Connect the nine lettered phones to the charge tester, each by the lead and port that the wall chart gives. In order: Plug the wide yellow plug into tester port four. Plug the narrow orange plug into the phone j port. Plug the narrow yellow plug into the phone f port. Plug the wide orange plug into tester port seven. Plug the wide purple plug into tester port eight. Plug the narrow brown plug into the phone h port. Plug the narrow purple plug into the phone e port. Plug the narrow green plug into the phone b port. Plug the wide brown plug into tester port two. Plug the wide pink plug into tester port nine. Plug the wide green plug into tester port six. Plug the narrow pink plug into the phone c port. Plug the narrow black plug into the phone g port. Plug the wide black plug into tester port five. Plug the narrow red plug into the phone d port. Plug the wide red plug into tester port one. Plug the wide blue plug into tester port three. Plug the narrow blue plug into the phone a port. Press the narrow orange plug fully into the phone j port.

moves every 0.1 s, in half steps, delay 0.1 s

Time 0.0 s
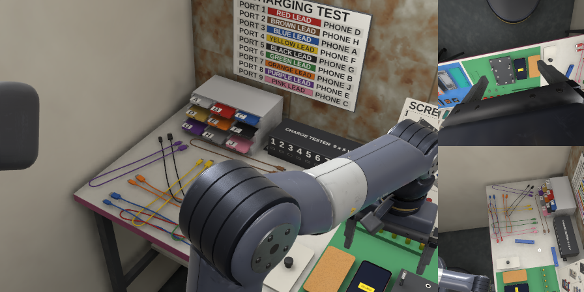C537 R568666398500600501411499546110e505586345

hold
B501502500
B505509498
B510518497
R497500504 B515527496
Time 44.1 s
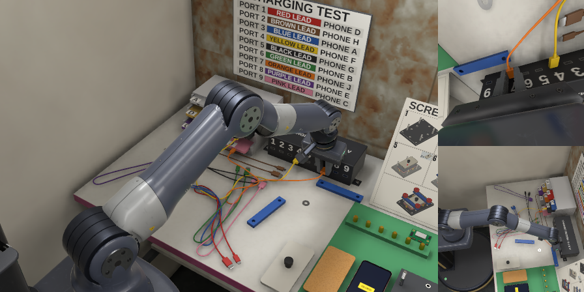C537 R571733529515596522417500555023e506636467

R494476499
R482460502500502500500
R457450508500506500500
R431450517500508500504
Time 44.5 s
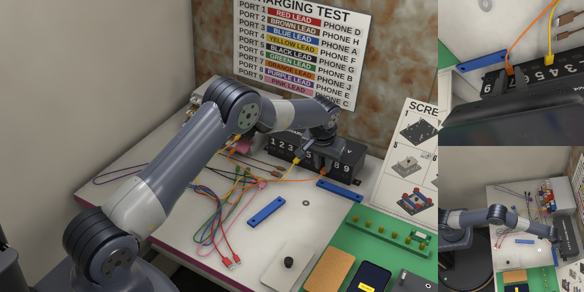C537 R568727530515596522417500556019e502629467

R414462525500510500500
R403476530500514500500
R399486531500516500500
R401490529500516500500
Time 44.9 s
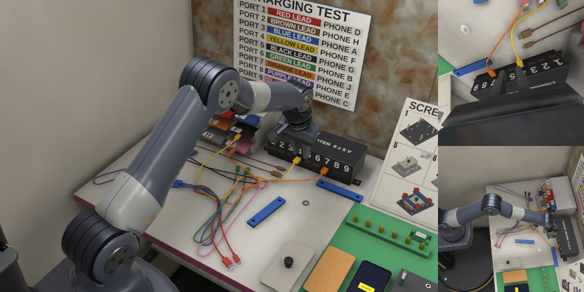C537 R549720536517596521423500564023e489619469

R401492529500516500500
R401494529500516500500
R403496530502516500500
R401496529502518500500
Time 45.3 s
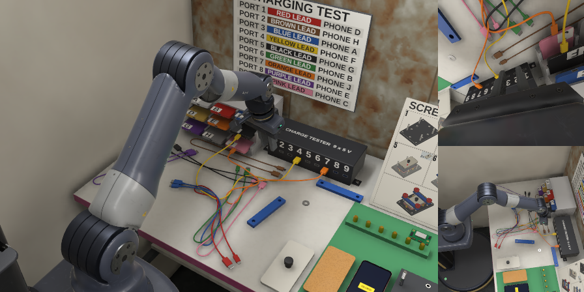C537 R527719543520596518431500573023e477614472

R402496527500518500500
R402496527500516500500
R401496529500516500500
R401500529500516502500
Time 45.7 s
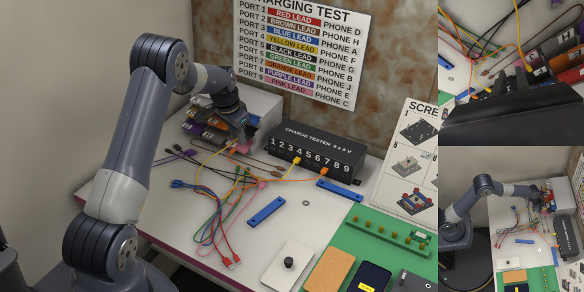C537 R505718550522596516441500581023e466612476

R399506529500516502500
R406516528502514500500
R414530527502512500500
R429542521500510500500
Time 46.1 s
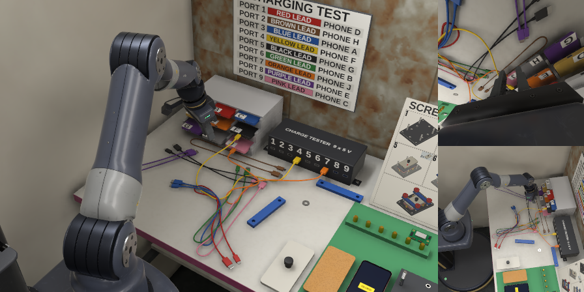C537 R484721557524596513451500587023e455615482

R454544512
R477534505
R492516501
R498502498
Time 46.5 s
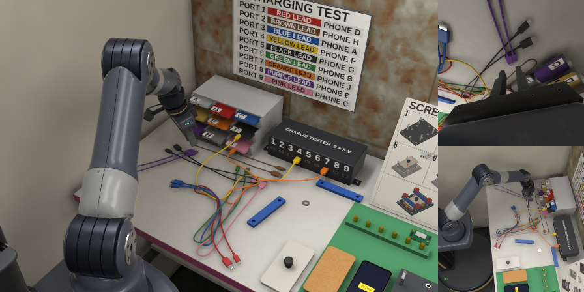C537 R475730559524596512454501589023e452620486

hold
hold
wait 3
R502498498
R504498497
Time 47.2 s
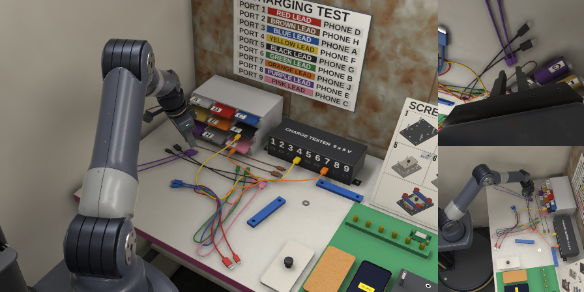C537 R475730559524596512454500589023e452620486

R503498496
hold
hold
R512508498497498510500
R527520495492496517500
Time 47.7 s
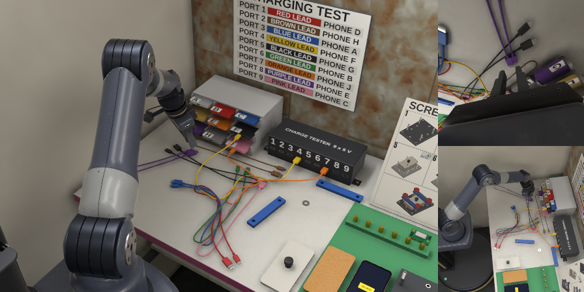C537 R475730559523597512454500589023e454621486

R533526494489496521500
R529524496489496519500
R521516495494498511500
R513510496
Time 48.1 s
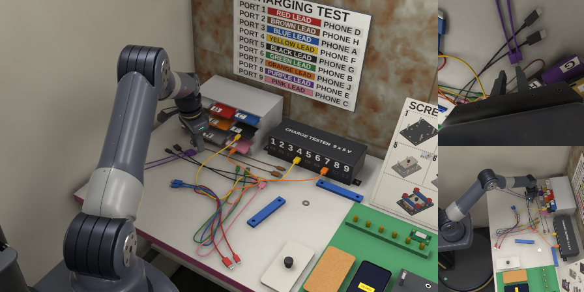C537 R482736559509599505451500587023e461626489

R506512497
R502518498
R500516498
R498508500
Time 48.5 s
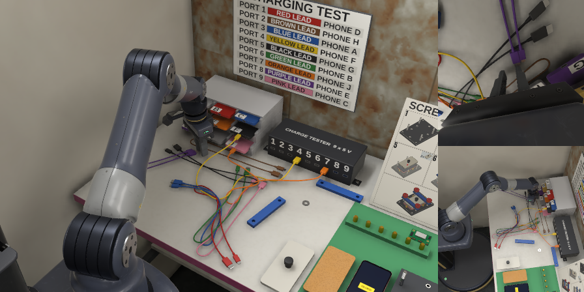C537 R483739559508600505451500587023e462628490

R489504511
R479504519
R482504514
R492504503
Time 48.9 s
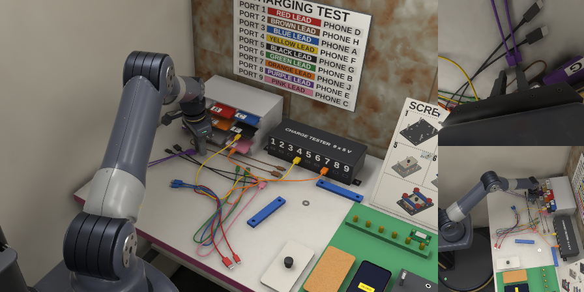C537 R481739562508600505451499587023e460631492

hold
hold
hold
hold
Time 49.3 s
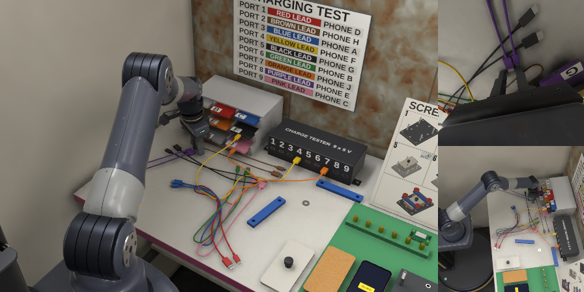C537 R480740562508600505451500587023e460631492

R500498500
R496498499500498500500
R481498489
R468498482
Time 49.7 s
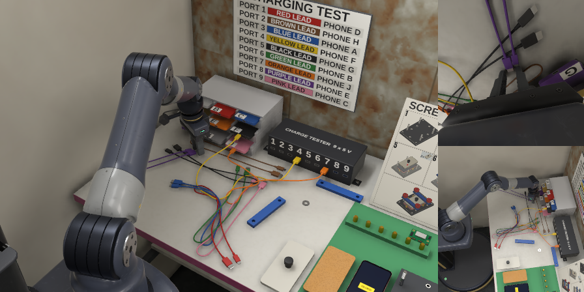C537 R479740562508600505451500587023e459630492

R474498484
R489498492
R499500496
R500500498500500500477
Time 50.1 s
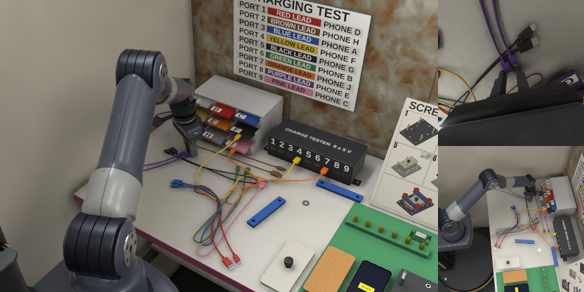C537 R475740560508600505451500587023e458628491

R500500498
hold
hold
hold
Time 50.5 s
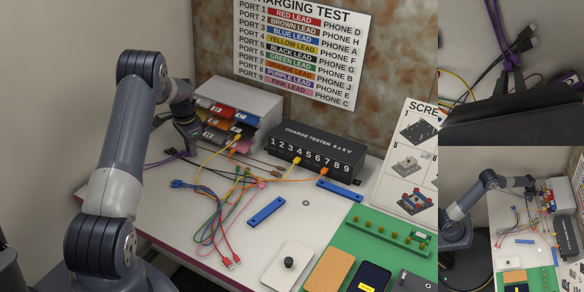C537 R475740560509600505451500587015e458629491

hold
R501498496500500500508
hold
hold
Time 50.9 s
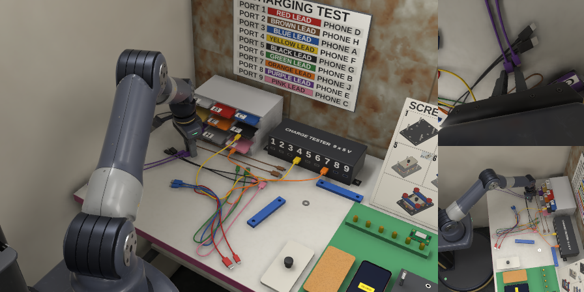C537 R475740559509600505451500587023e458629491

hold
hold
R500488498
R500474498
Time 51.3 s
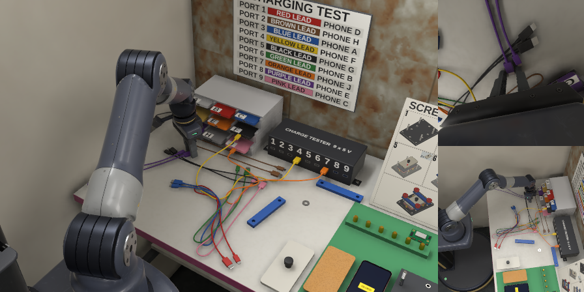C537 R475740560509600505451500587023e457628491

R500456498
R500448498
R500464498
R500486498
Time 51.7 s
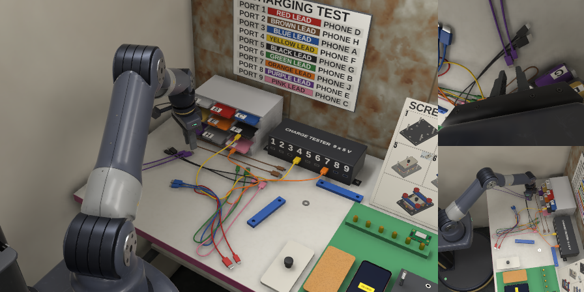C537 R475731560509600505450500587023e457624488

hold
hold
hold
R506514501500498500500
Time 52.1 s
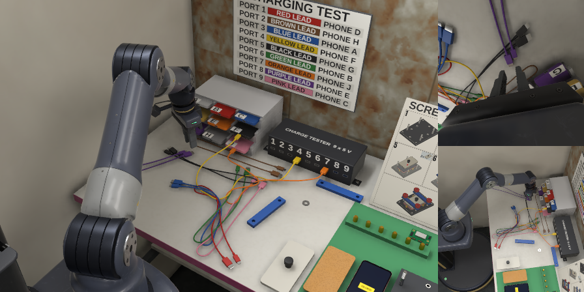C537 R475731560508600505450500587023e457624488

R509530505500496500500
R509534505
R508528503500498500500
R504520501
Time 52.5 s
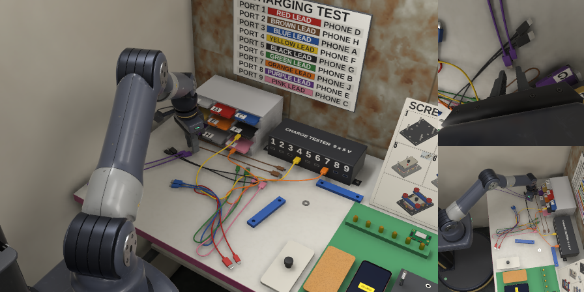C537 R477738561508600505449500586023e458629491

R499514496
R482506486
R469500478
R474496482502500500500
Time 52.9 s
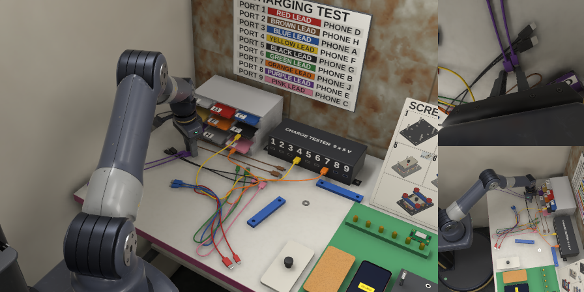C537 R473740559508600505448500586023e457628491

R489498491
R498500498
R498502498
R501502496500500500477
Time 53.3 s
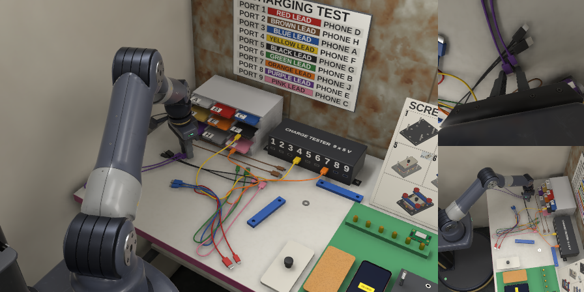C537 R472740558508600505448500586023e456627490

R501500496
hold
hold
hold
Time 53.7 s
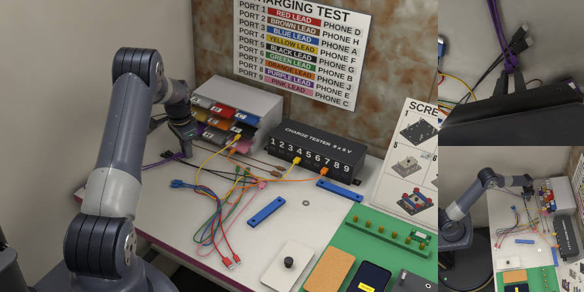C537 R471740558508600505448500586015e456627490

hold
R500496498
R502496498
R513496506
R525496511
R519498509
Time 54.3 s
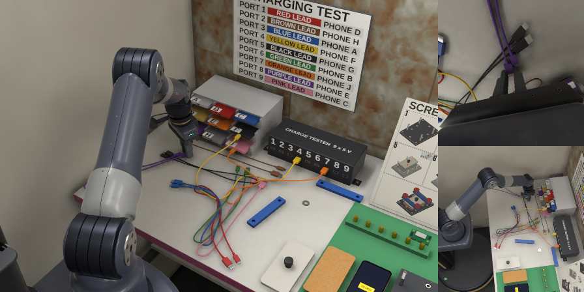C537 R473740559508600505448500586015e457628491

R506502501500500500510
R500500498500500500508
R500498498
hold
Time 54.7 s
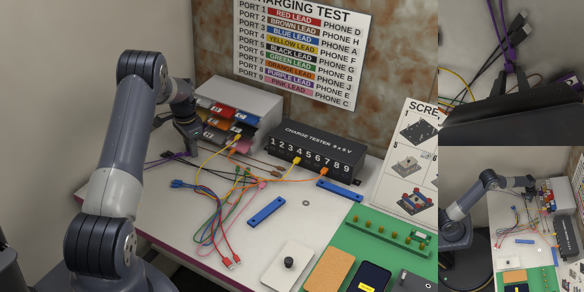C537 R475740560508600505448500586023e458629491

hold
R500496498
R498496498
R489496491
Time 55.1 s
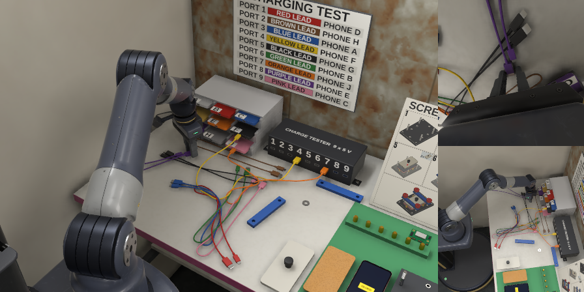C537 R475740560508600505448500586023e458629491

R480498485
R485498488
R495502495
hold
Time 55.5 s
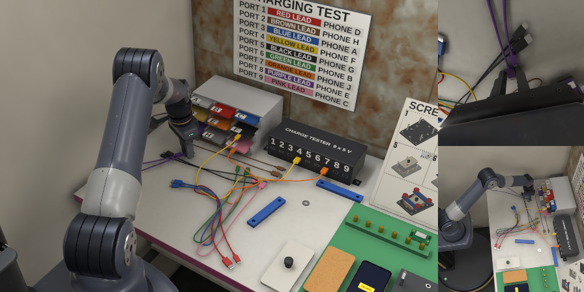C537 R472740558508600505448500586023e456627491

hold
R500498498500500500477
hold
hold
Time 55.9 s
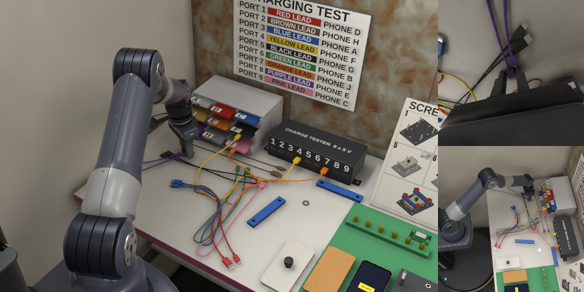C537 R472740558508600505448500586016e456627491

hold
hold
hold
R505480495
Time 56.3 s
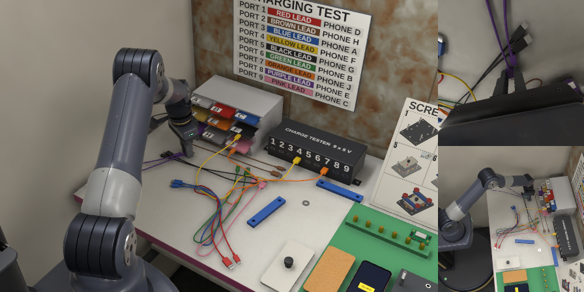C537 R472740558508600505448500586015e456627491

R511458493
R526434487502496500500
R543422481500494500500
R564426474500492498500
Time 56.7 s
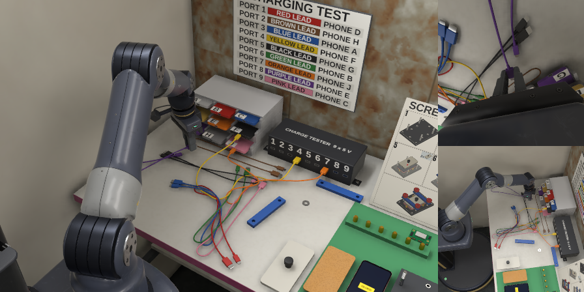C537 R478728556508599506446500584015e458620485

R579442470500490498500
R591458466500490498500
R596476462500490498500
R598490460503488496500
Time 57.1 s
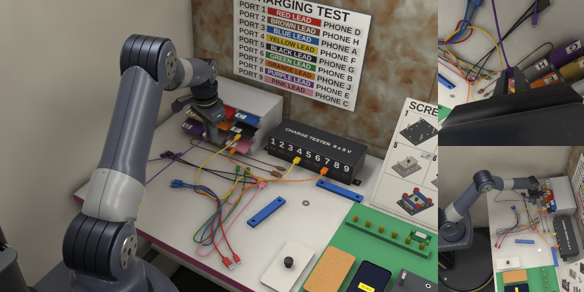C537 R497718549509599507440500580015e466614478

R600496461503486496500
R602500463502486498500
R602502463502488498500
R600504463503488496500
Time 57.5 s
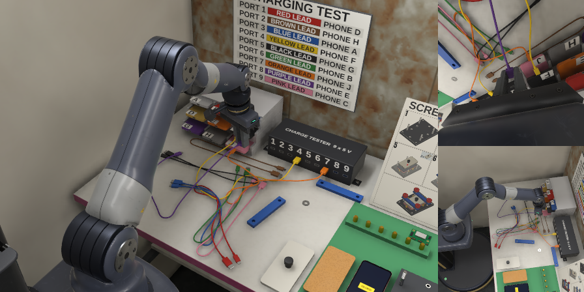C537 R519719541510599510432499573015e477615473

R598504462501486496500
R600504463500486498500
R598504462502488498500
R598504462503488496500
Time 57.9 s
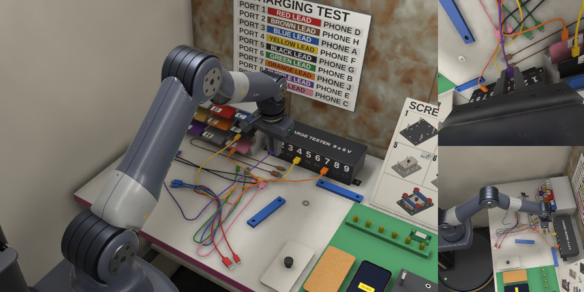C537 R541720533510599512425500566015e489619469

R597506464503488496500
R597514464502490498500
R593522464502490498500
R587534467502490498500
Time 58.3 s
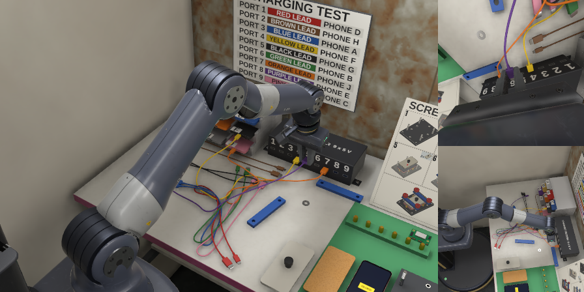C537 R563723526511598514419500559015e500627466

R574544473502492498500
R554544487
R533534498
R514520502
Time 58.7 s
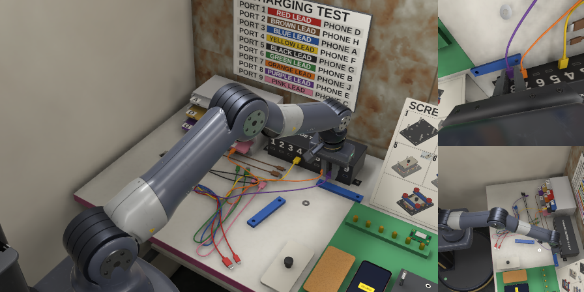C537 R575733522510598516417500556015e509638466

hold
hold
hold
hold
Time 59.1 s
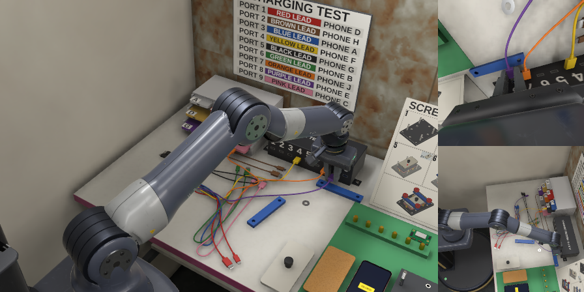C537 R576734523511598516417500556015e509639466

hold
hold
R498498500
hold
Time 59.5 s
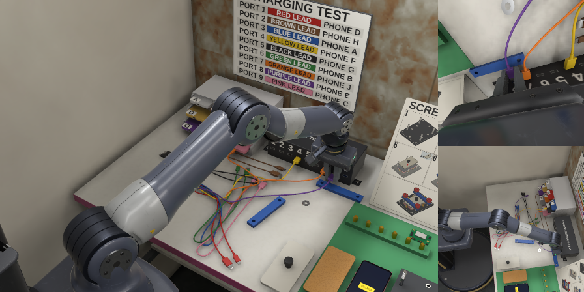C537 R576734523511598516417500556015e509639466

R498498500
R498498500
hold
hold
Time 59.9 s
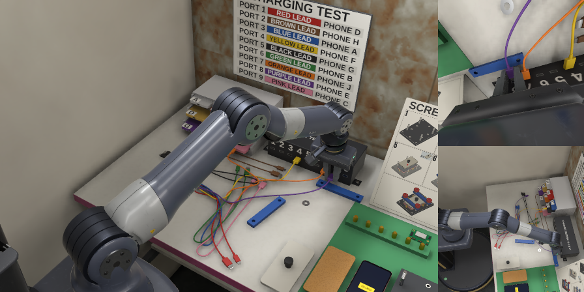C537 R576734523511598516417500556015e509639466

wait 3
R500498500
R502498502498498500500
R503498504
R505498507
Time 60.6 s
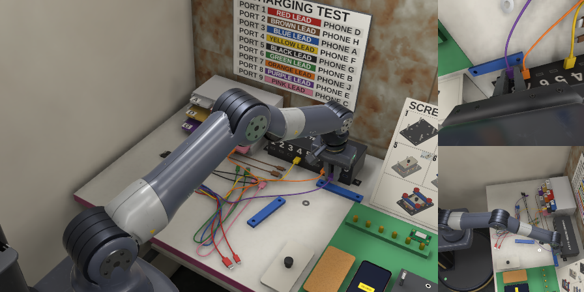C537 R576733524511598515417501555015e509640467

R505498507
R505498509
R507498511
R508498513
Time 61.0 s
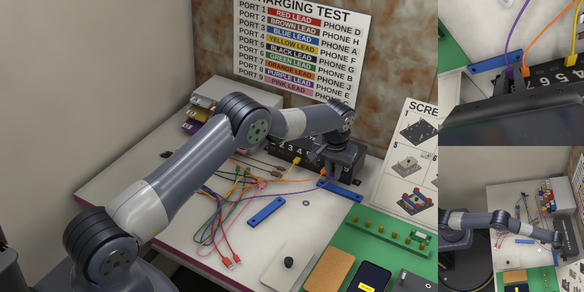C537 R577734525510599514417501555015e510644467

R508498513
R510498515
hold
hold
